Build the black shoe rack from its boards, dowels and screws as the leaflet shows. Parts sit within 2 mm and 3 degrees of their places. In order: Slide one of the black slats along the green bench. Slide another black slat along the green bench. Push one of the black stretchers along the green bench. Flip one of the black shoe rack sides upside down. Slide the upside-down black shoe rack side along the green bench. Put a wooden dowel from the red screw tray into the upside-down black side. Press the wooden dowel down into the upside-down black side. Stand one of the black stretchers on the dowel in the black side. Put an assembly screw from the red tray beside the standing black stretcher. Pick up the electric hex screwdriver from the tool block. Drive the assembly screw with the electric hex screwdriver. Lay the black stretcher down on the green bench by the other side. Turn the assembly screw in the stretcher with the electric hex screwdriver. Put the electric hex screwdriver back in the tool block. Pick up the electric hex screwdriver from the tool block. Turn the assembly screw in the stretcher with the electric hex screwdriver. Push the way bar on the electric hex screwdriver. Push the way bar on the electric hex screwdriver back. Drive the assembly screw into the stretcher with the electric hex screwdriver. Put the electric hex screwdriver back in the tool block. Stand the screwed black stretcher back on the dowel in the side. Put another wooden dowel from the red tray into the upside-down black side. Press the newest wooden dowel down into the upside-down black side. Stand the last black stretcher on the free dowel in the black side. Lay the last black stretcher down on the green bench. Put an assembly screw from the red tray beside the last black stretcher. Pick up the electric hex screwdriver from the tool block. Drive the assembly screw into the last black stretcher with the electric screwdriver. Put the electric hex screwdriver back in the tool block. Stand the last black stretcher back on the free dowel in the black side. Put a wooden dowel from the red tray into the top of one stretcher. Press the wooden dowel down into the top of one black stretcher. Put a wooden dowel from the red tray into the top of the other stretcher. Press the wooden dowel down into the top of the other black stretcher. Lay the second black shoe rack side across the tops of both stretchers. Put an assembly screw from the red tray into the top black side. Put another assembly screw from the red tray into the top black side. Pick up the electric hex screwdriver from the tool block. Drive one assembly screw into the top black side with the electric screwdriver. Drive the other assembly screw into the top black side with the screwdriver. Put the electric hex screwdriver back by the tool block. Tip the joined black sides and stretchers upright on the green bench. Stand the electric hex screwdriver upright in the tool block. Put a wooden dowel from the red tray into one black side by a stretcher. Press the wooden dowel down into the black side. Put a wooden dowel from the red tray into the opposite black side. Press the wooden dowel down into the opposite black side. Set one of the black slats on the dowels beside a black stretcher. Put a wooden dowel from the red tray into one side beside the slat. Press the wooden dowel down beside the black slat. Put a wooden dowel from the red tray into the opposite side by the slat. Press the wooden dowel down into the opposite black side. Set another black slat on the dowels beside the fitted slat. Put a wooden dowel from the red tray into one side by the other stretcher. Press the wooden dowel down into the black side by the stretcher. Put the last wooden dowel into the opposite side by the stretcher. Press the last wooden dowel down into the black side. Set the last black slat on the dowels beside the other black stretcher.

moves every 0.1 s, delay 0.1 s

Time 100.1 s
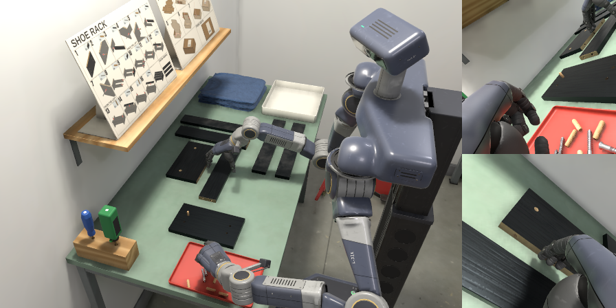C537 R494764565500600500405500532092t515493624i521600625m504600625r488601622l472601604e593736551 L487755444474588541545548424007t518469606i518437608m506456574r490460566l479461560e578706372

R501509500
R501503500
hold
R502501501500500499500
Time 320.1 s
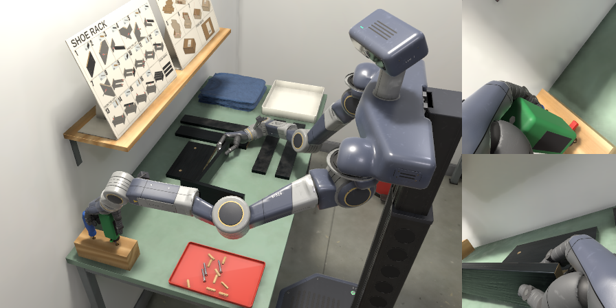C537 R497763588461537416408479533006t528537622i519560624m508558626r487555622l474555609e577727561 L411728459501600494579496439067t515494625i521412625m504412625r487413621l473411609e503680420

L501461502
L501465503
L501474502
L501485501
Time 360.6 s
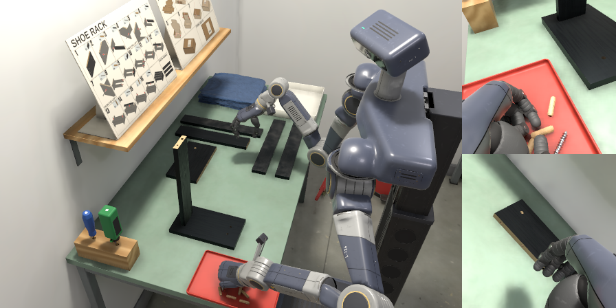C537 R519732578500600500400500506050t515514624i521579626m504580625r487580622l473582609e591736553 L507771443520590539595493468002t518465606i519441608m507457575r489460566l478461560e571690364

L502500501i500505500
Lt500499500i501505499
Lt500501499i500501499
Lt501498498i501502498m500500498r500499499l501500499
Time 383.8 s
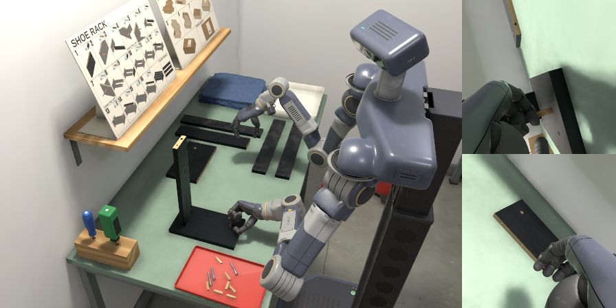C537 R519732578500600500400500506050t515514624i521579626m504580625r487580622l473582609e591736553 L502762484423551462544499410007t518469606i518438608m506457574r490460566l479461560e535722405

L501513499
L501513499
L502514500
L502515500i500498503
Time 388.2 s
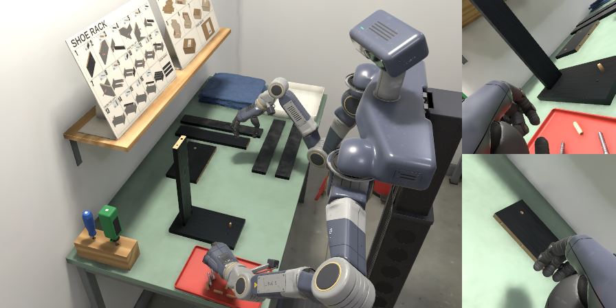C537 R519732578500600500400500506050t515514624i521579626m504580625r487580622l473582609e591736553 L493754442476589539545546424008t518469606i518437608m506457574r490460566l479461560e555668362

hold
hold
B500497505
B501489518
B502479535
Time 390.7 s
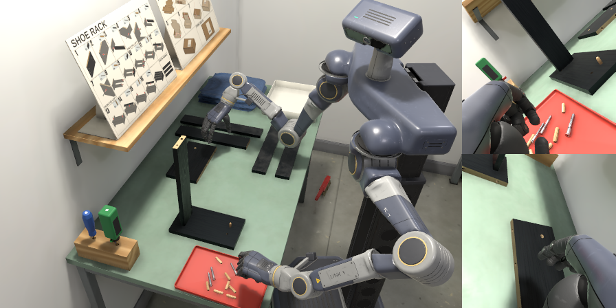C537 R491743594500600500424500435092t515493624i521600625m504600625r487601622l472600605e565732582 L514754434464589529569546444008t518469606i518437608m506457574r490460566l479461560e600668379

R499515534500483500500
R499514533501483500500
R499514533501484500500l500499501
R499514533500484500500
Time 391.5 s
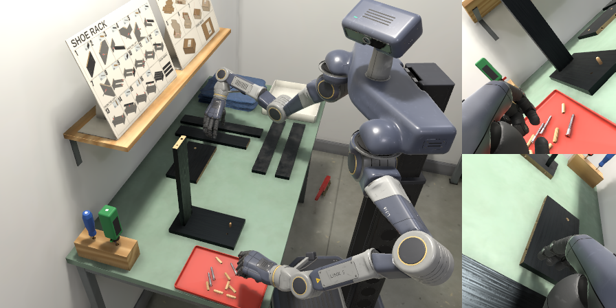C537 R490756622500600500463500407092t515493624i521600626m504600625r487601622l473599605e555714602 L514754434464589529569546444008t518469606i518437608m506457574r490460566l479461560e600668379

R501502506
hold
hold
hold
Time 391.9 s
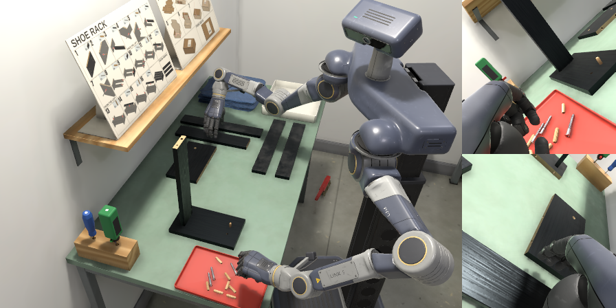C537 R490757625500600500468500405092t515493624i521600626m504600625r487601622l473599605e553711604 L514754434464589529569546444008t518469606i518437608m506457574r490460566l479461560e600668379

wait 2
R501500499
hold
R500499499
hold
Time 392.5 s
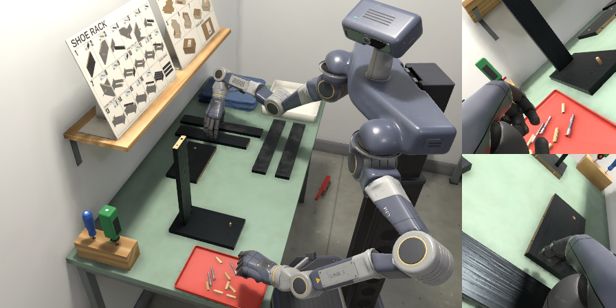C537 R490757625500600501468500405092t515493624i521600626m504600625r487601622l473599605e553711604 L514754434464589529569546444008t518469606i518437608m506457574r490460566l479461560e600668379

hold
hold
R502508501
R502518502499500500500
R502524501
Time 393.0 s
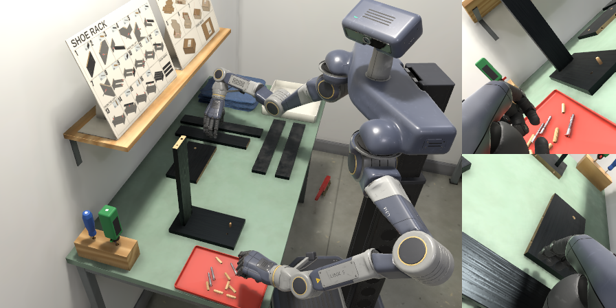C537 R490758625500600501468500405092t515493624i521600626m504600625r487601622l473599605e553711604 L514754434464589529569546444008t518469606i518437608m506457574r490460566l479461560e600668379

R501523500
R501517500
R501508500
R501503500
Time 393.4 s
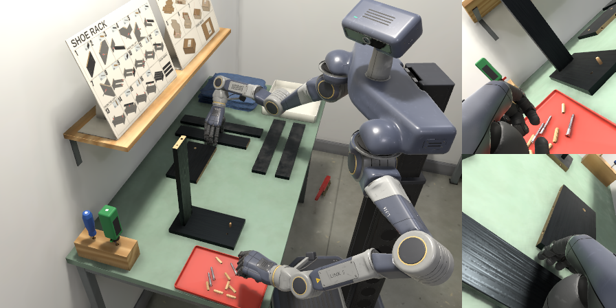C537 R490768625500600499468500405092t515493624i521600626m504600625r487601622l473599605e552710604 L514754434464589529569546444008t518469606i518437608m506457574r490460566l479461560e600668379

hold
hold
hold
R501500499t500505500i500495500m500494501r500496500l500495502
R500499499
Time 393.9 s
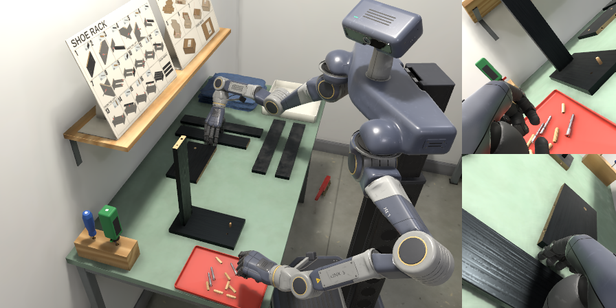C537 R490769625500600499468499405092t515493624i521600626m504600625r487600622l473599605e552710604 L514754434464589529569546444008t518469606i518437608m506457574r490460566l479461560e600668379

R500499500501499500500r500496500l500495502
Rt500504500i500496500m500495500r500496500l499494501
Rt500504500i500496500m500496500r500496500l499495501
Rt500504500i500496500m500495500r500496500l499497500
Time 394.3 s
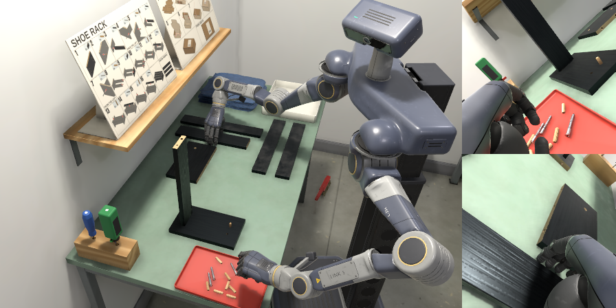C537 R490768625500600500468500405080t515499625i521593626m504595625r487595622l473587610e552710604 L514754434464589529569546444008t518469606i518437608m506457574r490460566l479461560e600668379

Rt500504500i500496500m500495500r500496500l499501499
Rt500504500i500496500m500495500r500496500l499503498
Rt500504500i500496500m500495500r500496500l499503498
Rt500504500i500496500m500495500r500496500l499505498
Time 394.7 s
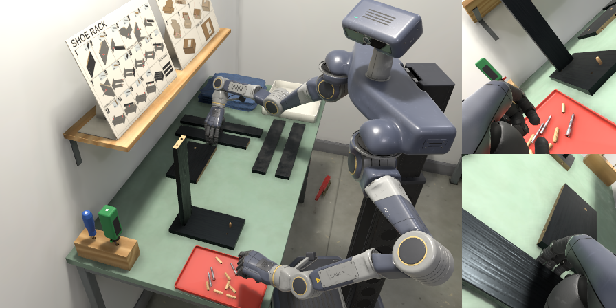C537 R490768625500600500468500405069t515505625i521588626m504589625r487589622l473582611e552710604 L514754434464589529569546444008t518469606i518437608m506457574r490460566l479461560e600668379

Rt500504500i500501500m500495500r500496500l499508498
Rt500499500m500499500r500495500
Rt501520499i499490500m500495500r500498500l499505499
Rt503541492i499478498m500489498r500496500
Rt505556482i499470495m500484497r500492499l500498501
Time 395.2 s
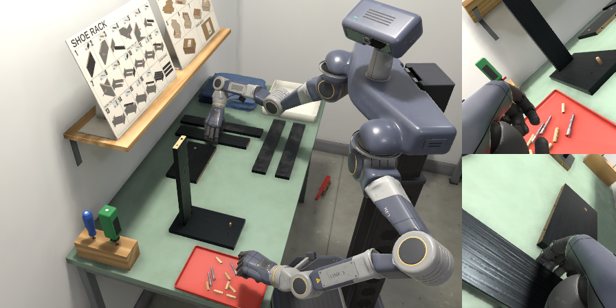C537 R490768625500600500469500405067t515506625i521587626m504588625r487587622l472590609e552710604 L514754434464589529569546444008t518469606i518437608m506457574r490460566l479461560e600668379

Rt504554483
Rt504554482i500468494m501481497r501491499
hold
hold
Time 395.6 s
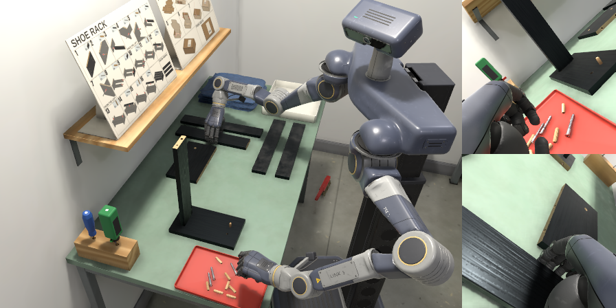C537 R490768625500600500469500405063t516509625i521587626m504587625r487587622l473586610e552710604 L514754434464589529569546444008t518469606i518437608m506457574r490460566l479461560e600668379

R502495500t504554481
R502491500
R504484501
R508478504
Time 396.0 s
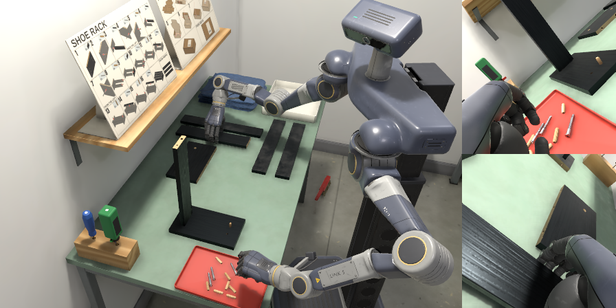C537 R490766625500600500469500405063t516509625i521587626m504587625r488587621l473586610e552710604 L514754434464589529569546444008t518469606i518437608m506457574r490460566l479461560e600668379

R518476508
R526478512
R527483512
R524486511
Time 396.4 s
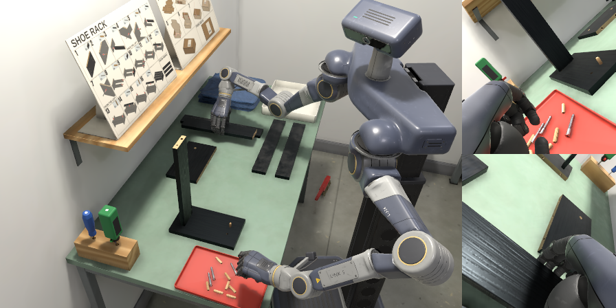C537 R498757629500600500468500405063t517509625i521587625m504587625r488587621l473586610e557713605 L514754434464589529569546444008t518469606i518437608m506457574r490460566l479461560e600668379

R519490509
R514493507
R508496503t502554481r500491500
hold
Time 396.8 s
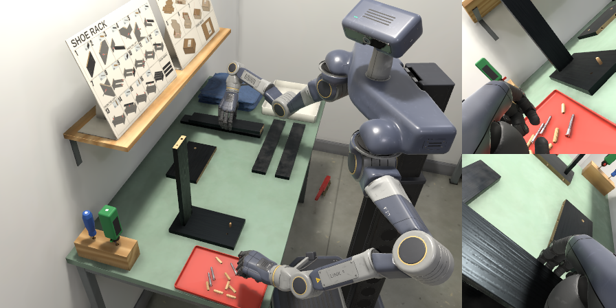C537 R505754633500600500468500405063t517509625i521587625m504587625r488587621l473586610e561715606 L514754434464589529569546444008t518469606i518437608m506457574r490460566l479461560e600668379

R501498499
hold
hold
B500505491
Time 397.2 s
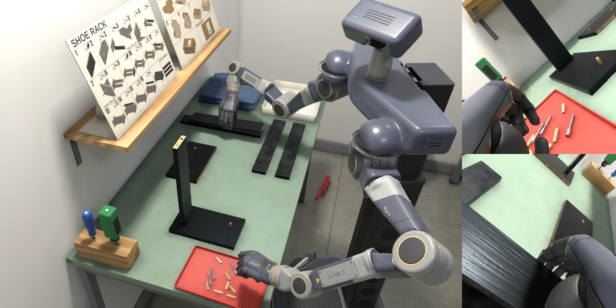C537 R506753633500600500468500405063t516509625i521587625m504587625r487587622l473586610e561715606 L514754434464589529569546444008t518469606i518437608m506457574r490460566l479461560e600668379

B499515475
B499526458
B499534446
B499539439
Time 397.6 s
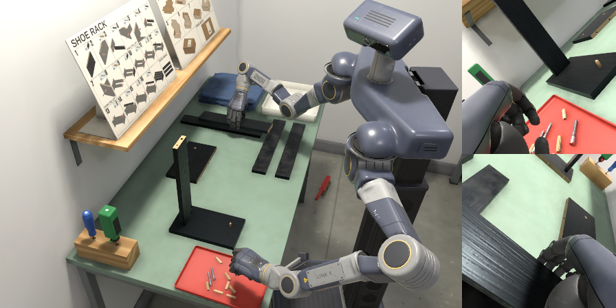C537 R518754635500600500460500408063t516509625i521587625m504587625r487587622l473586610e569715604 L508753436467589532563546437008t518469606i518437608m506457574r490460566l479461560e592668375

Rt501554481r501491499 B499540436
B499538439
B499533447
B499525460
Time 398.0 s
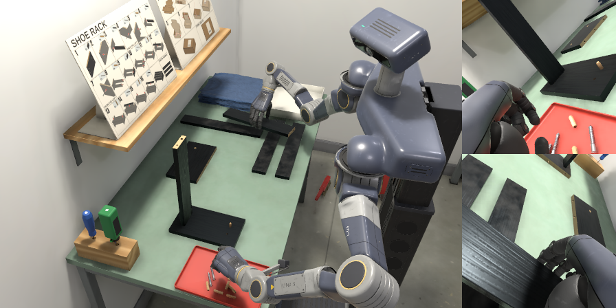C537 R543753633500600500443500418063t515508625i521586625m504587625r488587622l473586610e588715593 L497754439474589538550546427008t518469606i518437608m506457574r490460566l479461560e567668364

B500514476
hold
hold
hold
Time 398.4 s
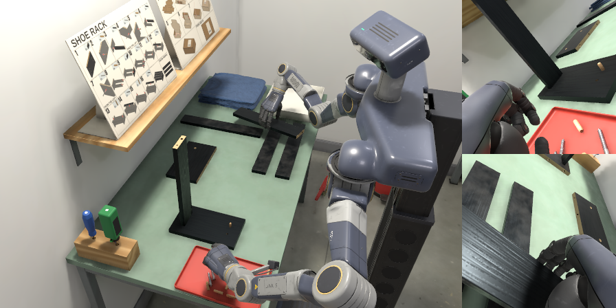C537 R551753631500600500438500421063t514508624i521586625m504587625r488587622l473586610e595715588 L493754441476589539546546424008t518469606i518437608m506457574r490460566l479461560e555668361

hold
hold
hold
hold
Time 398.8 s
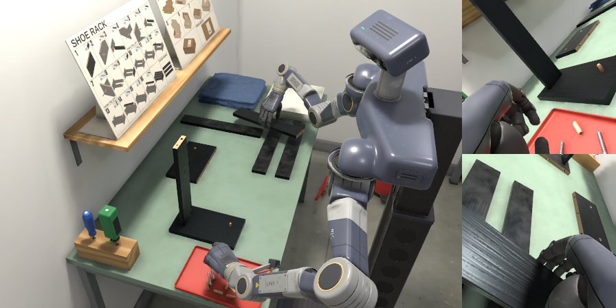C537 R551753632500600500439500421063t514508624i521586625m504587625r488587622l473586610e595715588 L493754441476589539546546424008t518469606i518437608m506457574r490460566l479461560e556668361

hold
hold
hold
Re509498504
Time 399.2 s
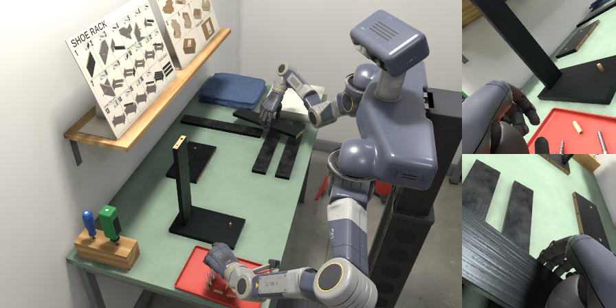C537 R551754632500600500439500421063t514508624i521586625m504587625r488587622l473586610e595715588 L493754441476589539546546424008t518469606i518437608m506457574r490460566l479461560e556668361

Re516496507
Re517494508
Rt504555481e516493508
Re516493508
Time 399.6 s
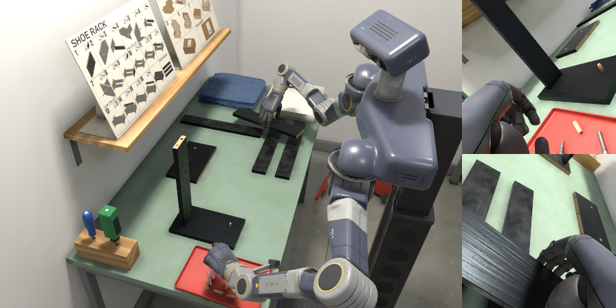C537 R551753632500600500439500421063t514508624i521586625m504587625r488587622l473586610e600714590 L493754441476589539546546424008t518469606i518437608m506457574r490460566l479461560e556668361

Re515492508
Re515490508
Re514489509
Re514488509
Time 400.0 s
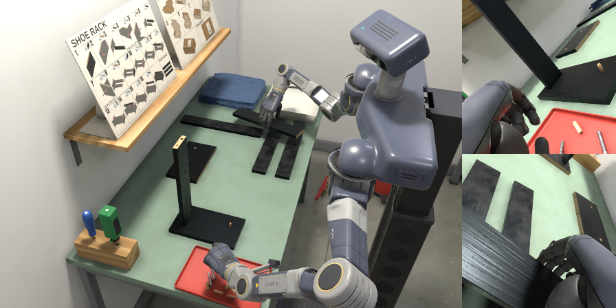C537 R551754632500600500439500421063t514508625i521586625m504587625r488587622l473586610e607710594 L493754441476589539546546424008t518469606i518437608m506457574r490460566l479461560e556668361

Re513487509
Re512485509
Re511484509
Re509484508
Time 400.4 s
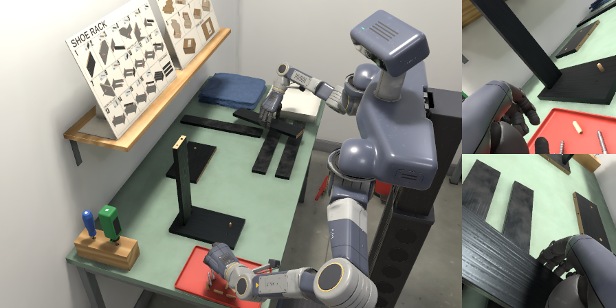C537 R551754632500600500439500421063t514508625i521586625m504587625r488587622l473586610e613704598 L493754441476589539546546424008t518469606i518437608m506457574r490460566l479461560e556668361

Re506488506
Rt505555481
hold
hold
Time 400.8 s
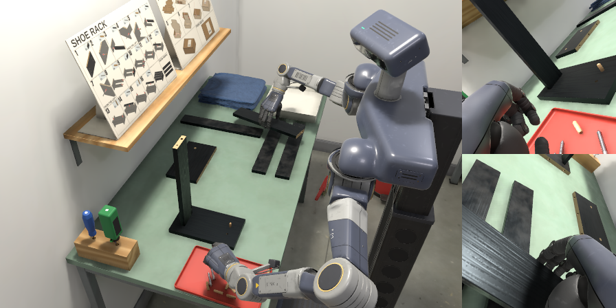C537 R551754632500600500439500421063t515508625i521586625m504587625r488587622l473586610e616699600 L493754441476589539546546424008t518469606i518437608m506457574r490460566l479461560e556668361

R500494497
R499489494501500502500
R499483490502499503500
R498477486502499503500
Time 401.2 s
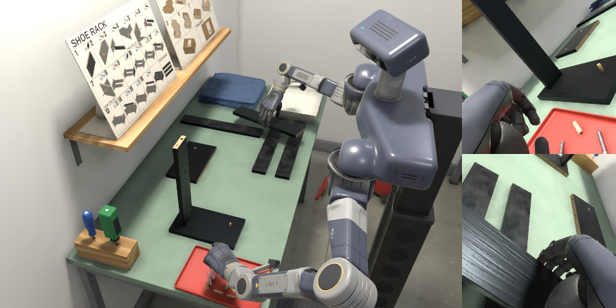C537 R551751631499600501439500421063t516508625i521586625m504587625r488587622l473586610e617700600 L493754441476589539546546424008t518469606i518437608m506457574r490460566l479461560e556668361

R496470483502499504500
R494464479502499505500e513498499
R493459474503499506500e515498498
R492458469504499507500e514500497
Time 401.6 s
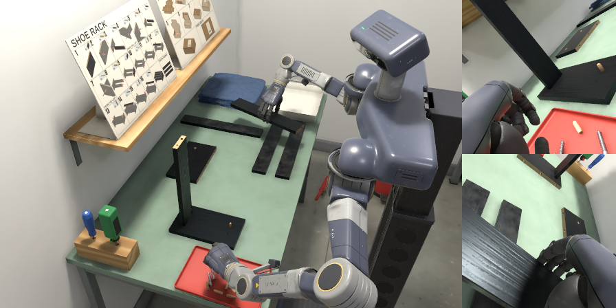C537 R548737623493600504440499420063t516508625i521586625m504587625r488587622l473586610e623700599 L493754441476589539546546424008t518469606i518437608m506457574r490460566l479461560e556668361

R491463463505499510500e513506493
R489471457505498512500e512513489
R488482452506497513500e511520484
R486491449507497514500e509525480
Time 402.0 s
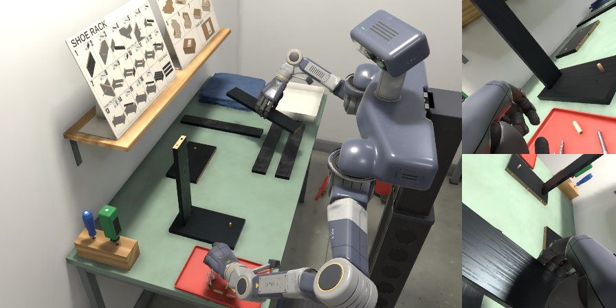C537 R543723606477597512442497418063t516508625i521586625m504587625r488587622l473586610e630703595 L493754441476589539546546424008t518469606i518437608m506457574r490460566l479461560e556668361

R486497448508497515500e508528476
R486499447508497516500e506530472
R486500447508497516500
R487500448508497515500
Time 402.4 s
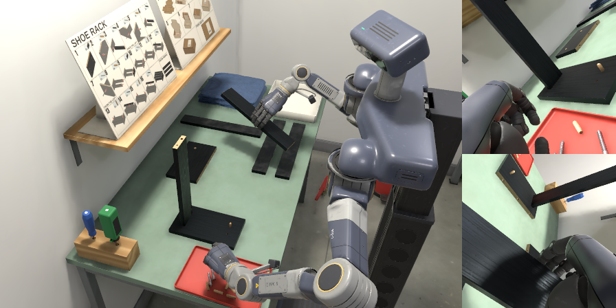C537 R535722583456587522447494416063t516508625i521586625m504587625r488587622l473586610e633715585 L493754441476589539546546424008t518469606i518437608m506457574r490460566l479461560e556668361

R487500448508497515500
R486501448508497515500e499527459
R487501451508497515500e500523458
R487500454507497514500e507511473
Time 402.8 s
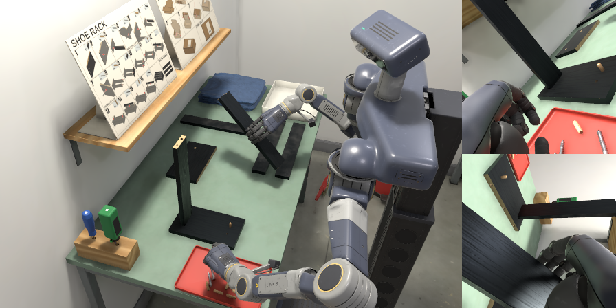C537 R528722561437572530451494413063t517508625i521586625m504587625r488586622l473586610e633728568 L493754441476589539546546424008t518469606i518437608m506457574r490460566l479461560e556668361

R487500454507497514500e515494501
R487501451508497514500e513488513
R487502450508497515500t502555481e503494509
R486502448508496516500e493502503
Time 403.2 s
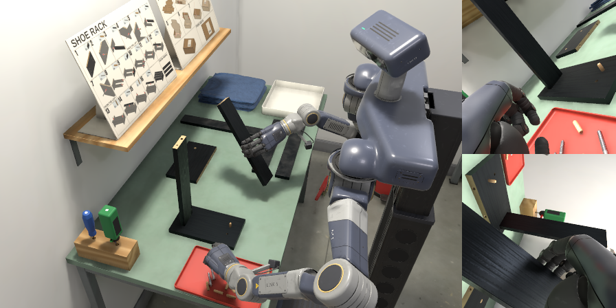C537 R521722540423552535456495411063t517508625i521586625m504586625r488586622l473586610e636729564 L493754441476589539546546424008t518469606i518437608m506457574r490460566l479461560e556668361

R486503448508496515500e486508497
R486503448508497515500e482510491
R486504449508497515500e478511488
R486505449508496514500e473512489
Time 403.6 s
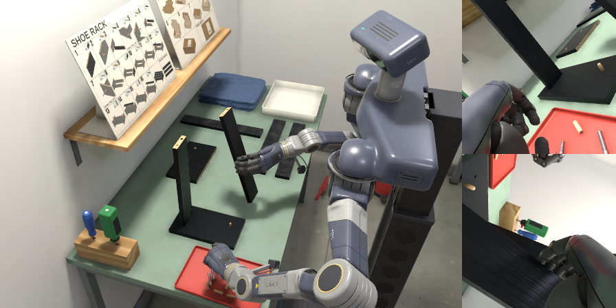C537 R513721518411528537461496408063t517508625i521586625m504586625r488586622l473586610e631732561 L493754441476589539546546424008t518469606i518437608m506457574r490460566l479461560e556668361

R486505450507496512500e471512485
R486505453506497511500t501555481e474511480
R488505459505498509500e479509478
R491505466504499507500e484507479
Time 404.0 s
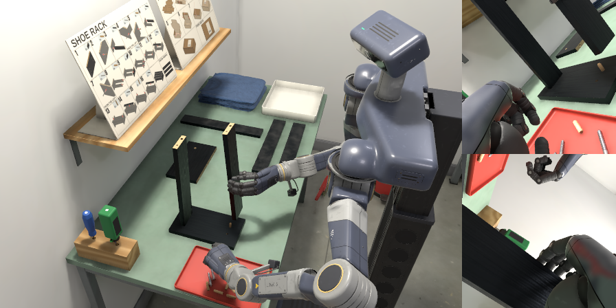C537 R506722496406508535465498406063t516508625i521586625m504586625r488586622l473586610e619737554 L493754441476589539546546424008t518469606i518437608m506457574r490460566l479461560e556668361

R493504476503499505500e489505482
R495503483503499504500e493503486
R498502491
R500501497
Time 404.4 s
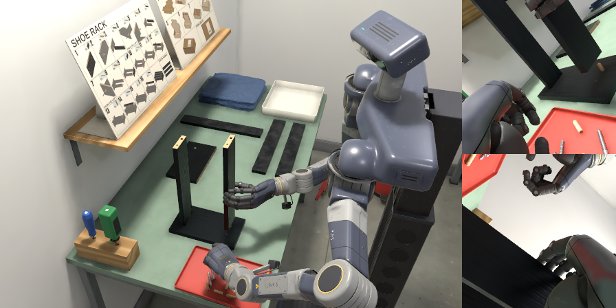C537 R503723485406499534466500406063t516508625i522586625m504587625r488586622l473586610e614740546 L493754441476589539546546424008t518469606i518437608m506457574r490460566l479461560e556668361

hold
hold
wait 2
R502499501
R503499502t500555481
